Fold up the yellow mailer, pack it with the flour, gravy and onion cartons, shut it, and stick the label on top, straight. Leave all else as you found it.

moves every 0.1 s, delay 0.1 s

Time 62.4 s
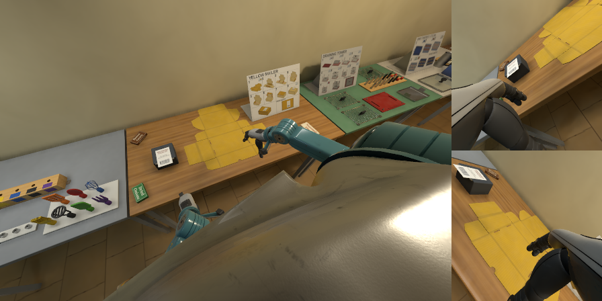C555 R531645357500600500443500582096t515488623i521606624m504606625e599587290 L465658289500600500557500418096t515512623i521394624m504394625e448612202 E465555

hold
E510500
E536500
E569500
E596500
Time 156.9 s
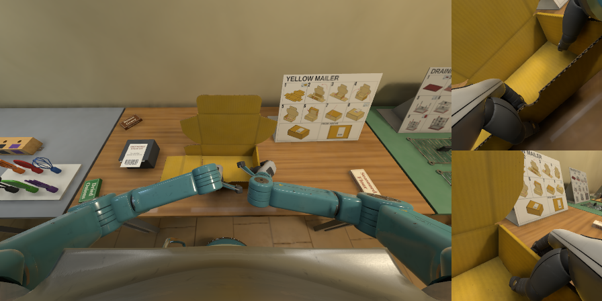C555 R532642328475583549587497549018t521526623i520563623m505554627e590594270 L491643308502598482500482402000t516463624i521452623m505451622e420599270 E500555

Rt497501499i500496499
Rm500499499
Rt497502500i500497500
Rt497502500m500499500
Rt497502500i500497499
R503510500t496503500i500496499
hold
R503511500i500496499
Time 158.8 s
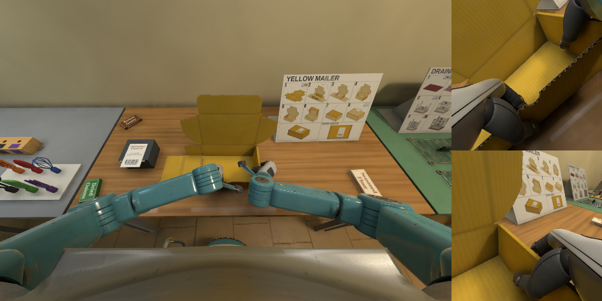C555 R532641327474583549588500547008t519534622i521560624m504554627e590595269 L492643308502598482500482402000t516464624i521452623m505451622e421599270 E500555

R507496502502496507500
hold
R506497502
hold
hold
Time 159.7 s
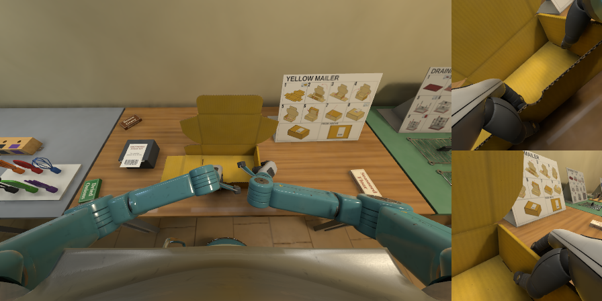C555 R532641327476583550588496548006t519536621i522559624m505553626e590595269 L492643308507598483499483402000t517464624i521452623m505451622e419599269 E500555

R501498502500497496500 L492509500498499494500
R500499501500497495500m499489494 L492509500498499494500
R499499501500498495500
R499499501500499495500t499522491m500492496
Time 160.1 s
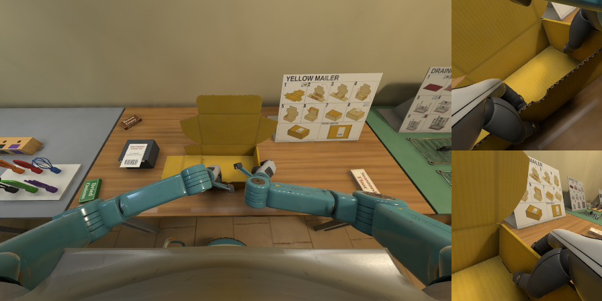C555 R532641327482585549586489550004t520535622i522558623m504549624e588595271 L491643308516597482497482402000t517464624i521452623m505451622e414599266 E500555

R499499501500499496500t499526490i498483494m502490497
hold
hold
Rt498526488i501484493
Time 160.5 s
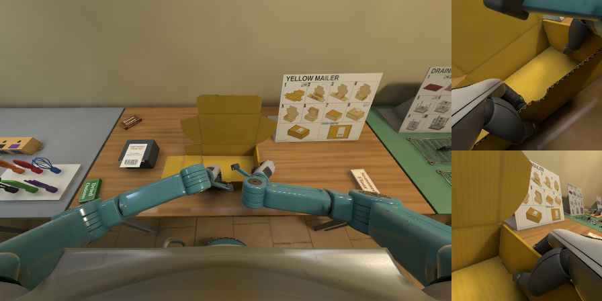C555 R532641327486586549585485550002t520535623i519557624m504548626e586595272 L491643308516597482497482402000t517464624i521452623m505451622e414599266 E500555

hold
hold
R500501501
R500502501
R500504501
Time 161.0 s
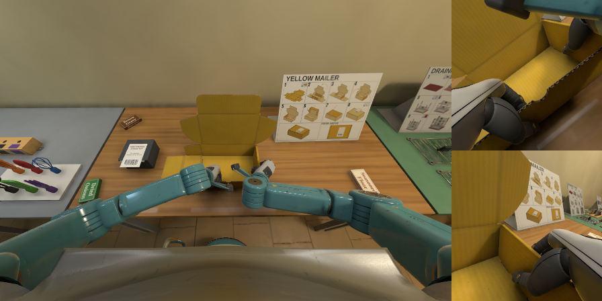C555 R532641327486586549585485550002t520535623i521557624m504548626e586595272 L491643308516597482497482402000t517463624i521452623m505451622e414599266 E500555

R500505501t496527487
R500506501
R500507501
hold
hold
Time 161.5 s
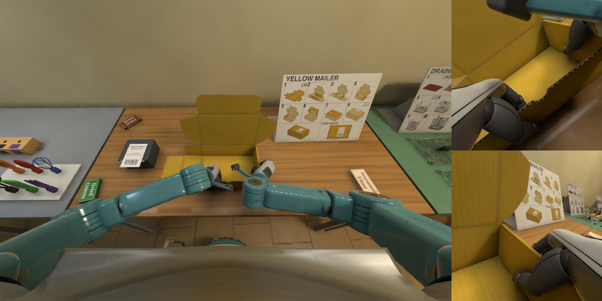C555 R532641327486585550586485550002t520535623i521557624m504548626e586595272 L491643308516597482497482402000t517463624i521451623m505451622e414599266 E500555

R500505504501499499500t494520492i499488495m501494497
R500504507503499499500t493516494i500492496m501496498
R500503509505500499500t492513496i500494498m500498499
R501502509505500499500t492511497i500496499m500499500
R501501509505500499500t493509497i500497499
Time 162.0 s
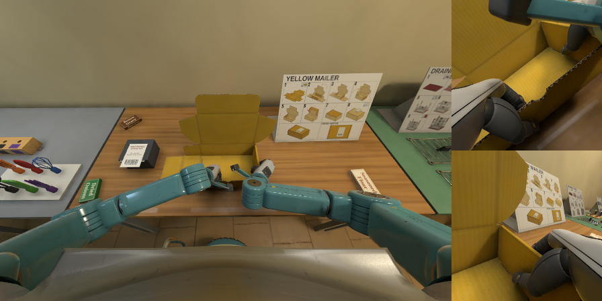C555 R532641329486583553585483549004t519534623i521556624m504548626e585595272 L491643309516597482497482402000t517463624i521451624m505450622e414599266 E500555

R502501509504500499500t494509497i500498499
R502503508503500499500t495508497e498503496
R503505505i500499500e498504494
R503506503t498509498e499503495
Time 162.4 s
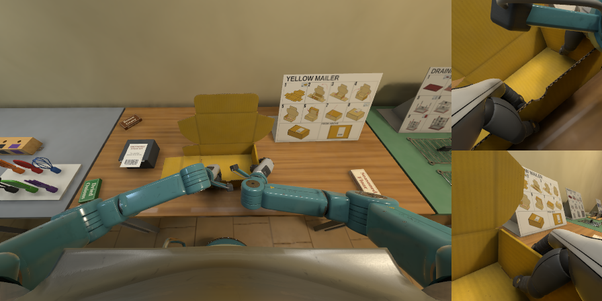C555 R531641331486580558585479549007t515530624i520556624m504548626e584596271 L491643309516597482497482402000t517462623i521450624m505450622e414599266 E500555

R502508503i501500500
R503509502
R503509501t499508498
Ri500499500
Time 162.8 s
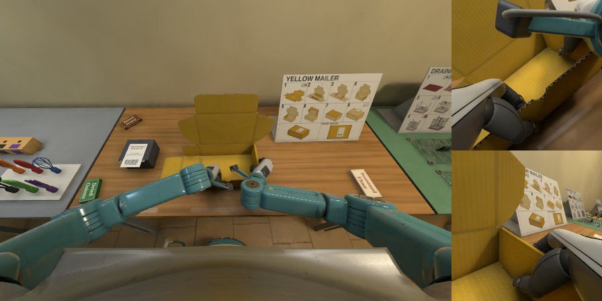C555 R531642332486580558585479548007t516531624i521557624m504548626e584597270 L491643309517597482497482402000t517462623i521450624m505450622e414599266 E500555

Rm500499500
hold
hold
R501502501 L496510497496500501500t501477490i498512494m500504499
R500499502 L496512498494500501500t500482493i499509496m500502500
